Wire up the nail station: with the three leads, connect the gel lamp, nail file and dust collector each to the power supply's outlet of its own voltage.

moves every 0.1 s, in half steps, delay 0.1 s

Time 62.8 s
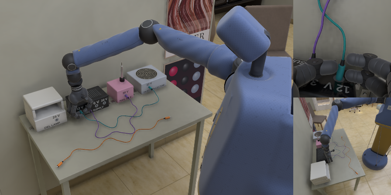C534 R411804658508600505426510434014t500481658i515517660m485518660e505675656

Rt500499500m500501500
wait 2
R506486495t500492500i500508500m500508500
R513470493
R537458491500504500500m500506500
R569458493500508500500e551466545
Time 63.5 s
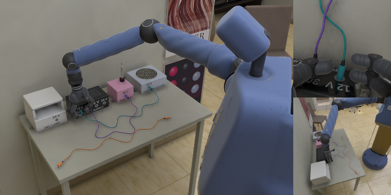C534 R412802657508600505426510434030t500473658i515525660m485526660e506673657

R600470499500520500500e571458555
R616480501499538502500e591470565
R627494502497554500500e606502572
R628492505496564502500e616508572
R629498504496566502500
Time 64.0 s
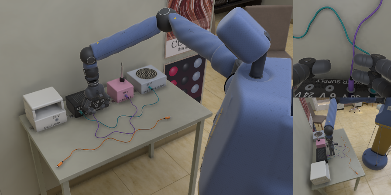C534 R437795657507600504411508454035t500470658i515528660m485528660e528665673

R630496502498566503500
R630496502499566502500
R629494504499568502500e628518543
R629494504499568502500e629512536
R629496504499566502500e634512533
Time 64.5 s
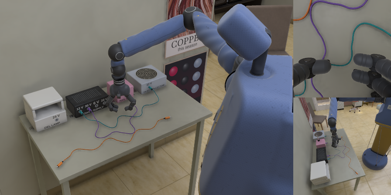C534 R470795658504600500401504512035t500470658i515528660m485528660e562669687

R629494504499566502500
R629498504502566501500
R629498504502566501500
R627500502502564501500
R616510501500554500500
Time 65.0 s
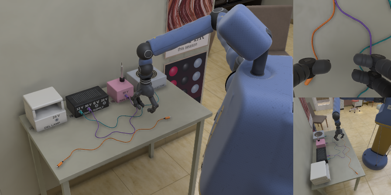C534 R503794659501600499425501566035t500470658i515528660m485528660e598673693

R600522501500538500500
R576530500501520498500
R551532499501508498500
R526522500
hold
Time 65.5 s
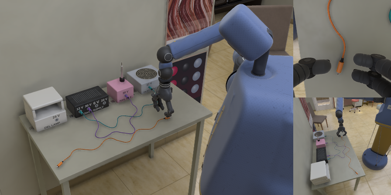C534 R526800659500600500448500585035t500470658i515528660m485528660e621676691

hold
hold
R502498497e508514499
R504506501500502500500
R506516505t500506500i500495500m500496500
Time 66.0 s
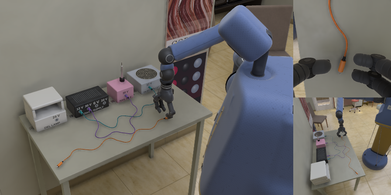C534 R527802659500600500448500586035t500470658i515528660m485528660e622677691

R507524508500504500500m500495500
R509534507500504500500t500501500i500499500m500499500
R508536506500504500500t500503499i500498499m500498499
R506532502t500501500i500498500m500498500
R504526498t500502499i500496499m500497499
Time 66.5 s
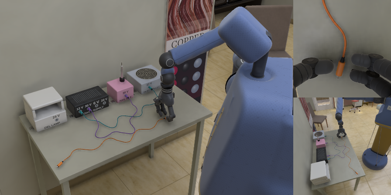C534 R529810661501600500451500587026t500476658i515524660m485524660e622679691

R501518498t500506497i500492497m500493497
Rt500501500i500499500m500499500
R502504497t500502500i500499500m500499500
Rt500503499i500498500m500497500
R502502497500502500500t500508497i500493498m500493498
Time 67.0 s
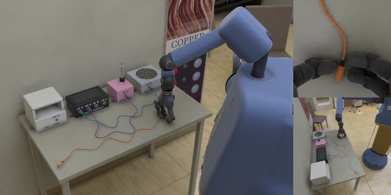C534 R529813662500600500451500587017t500480656i515519658m485519658e621680691

Rt500512495i500490497m500490497
R502502497500500500500t500510496i500491497m500491497
Rt500509497i500492498m500492498
Ri500492498m500492498
Rt500509496i500491498m500491498
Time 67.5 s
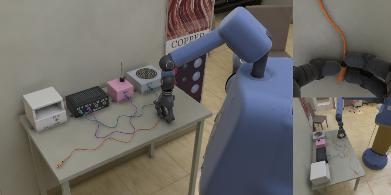C534 R529813662500600500452500587004t500487655i515513657m485514657e621680691

R502498497t500510495i500490497m500490497
R498484496
R488464496500498500500t500511495i500490496m500489496
R468438498500488500500
R450424499500474500500t500513494i500489495m500489495
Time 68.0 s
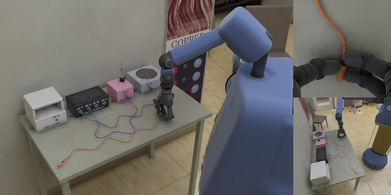C534 R527809662500600500450500587003t500487656i515512659m485513659e621680691

R426434498500454500500
R410454499501436498500e414484510
R399476500501428498500t500513492i500488494m500487494
R396490500502428501500
R400500499502428501500
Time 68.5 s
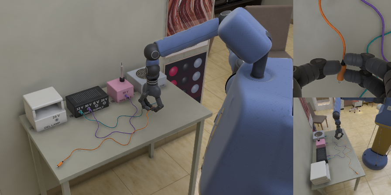C534 R505797662500600500415500553003t500487657i515512660m485513659e605676693

R399502500502428501500
R397500499502426501500e395492492
R397500499502426501500
R398500502502426501500
R398502502502428501500
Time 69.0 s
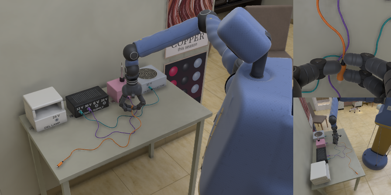C534 R479798663501600500401501489003t500487657i515512660m485513660e578675691

R397504509502428501500e402496477
R401506517502430501500
R410512534500448503500
R425516545500468503500
R447516545503484502500e451510482
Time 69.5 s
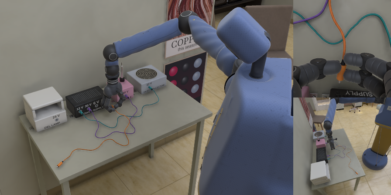C534 R453802669501600499421500438003t500487657i515512660m485513660e554674685

R469510534e467506487
R488504519e484506495
Rt500513493m500488494e494504498
Rt500510495i500491496m500491496
hold
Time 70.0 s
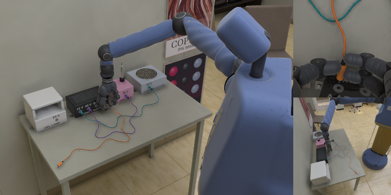C534 R447804676500600500424500435003t500487658i515512660m485513660e547675682

Ri500491495m500490495
hold
R500496500
R498496503498500499500
R494496505497500498500
R494496505497500498500
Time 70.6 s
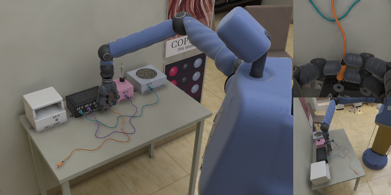C534 R447804676500600500424500435003t500487658i515512661m485513660e546675682

R492496507
R494496508
R495496509
R495496509
R494496508
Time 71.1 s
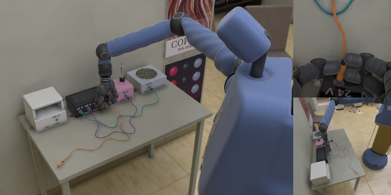C534 R445804679502600498424500435003t500487658i515512661m485513660e544675681

R494496508t500512493i500489494m500489494
R491496511t500514492i500488493m500487494
R490496513t500514491i500487492m500486493
R490496513t500514491
R493496509
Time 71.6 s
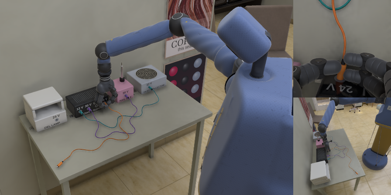C534 R443804681502600498424500435003t500487658i515512660m485513660e542675680

hold
R495496506
R499496502
R501496498
R504496495
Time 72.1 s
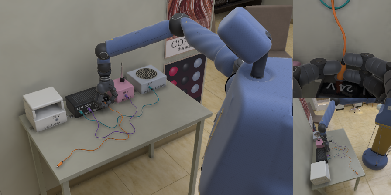C534 R443804681502600499424500435002t500487658i515511660m485513660e542676680

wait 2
Ri500488493m500487493
R501496498t500508494i500493495m500492495
Rt500498499i500502499m500501499
Rt500492500i500508500m500506500
Rt500492502i500508501m500507500
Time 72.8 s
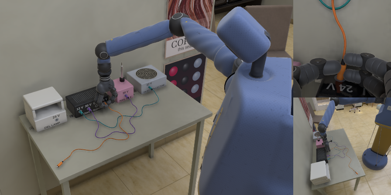C534 R443804680502600498424500435004t500486658i515512660m485513660e543675681

Rt500493501i500507501m500506500
Rt500498500i500503500m500503500
Ri500501500
Rm500499500
hold
R501488493t500492500i500508500m500508500
R501470486m500508500
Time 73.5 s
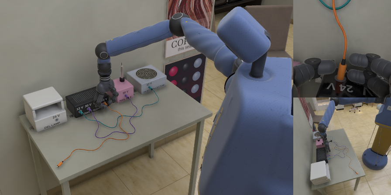C534 R444804680502600498424500435019t500479658i515520660m485520660e543675681

R495458464500498500500
R485458435500494500500e479482491
R471470407500480500500
R459480390500460500500
R455492382500442500500
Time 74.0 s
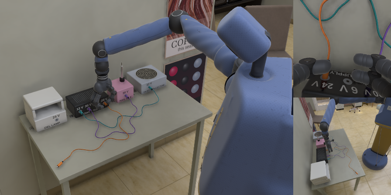C534 R440796669501600499429500430035t500471658i515528660m485528660e540671679

R453494378500432500500e423486456
R455494379500428500500
R453492378502428501500
R455494379502428501500
R455494379499428502500e421488439
